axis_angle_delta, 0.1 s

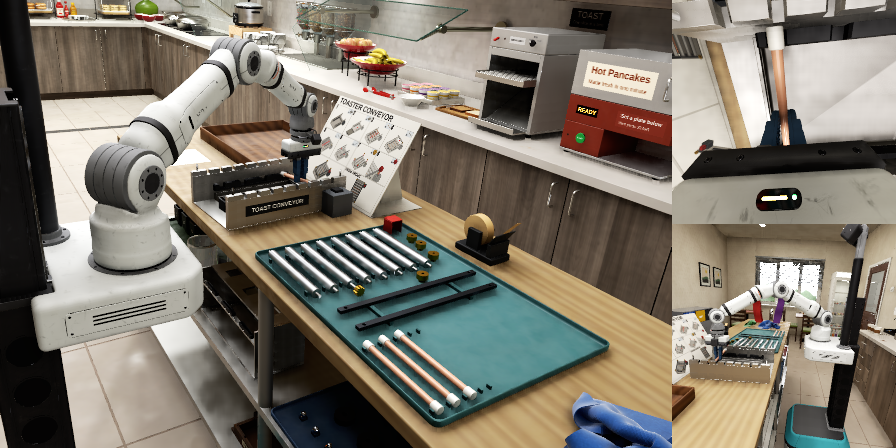R 640 398 69, 0 1 -100, -100 -8 0, 11. Base. Camera -152 -1054 635, 50 77 -39, 85 -52 6

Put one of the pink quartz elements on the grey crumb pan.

position: 0.0 0.0 -1.3; rotation: 0.13 -0.93 0.34 0.1; gripper: 0.8
base: 0.0 0.0 0.0
